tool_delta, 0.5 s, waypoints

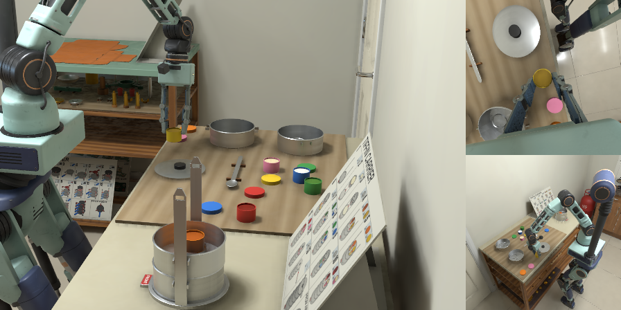R -157 618 1830, -3 98 -21, -99 0 13, 43. Base. Camera 1552, 1 36 93, 100 -2 0

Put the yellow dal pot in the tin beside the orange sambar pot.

R629485479499500502494 B500500500
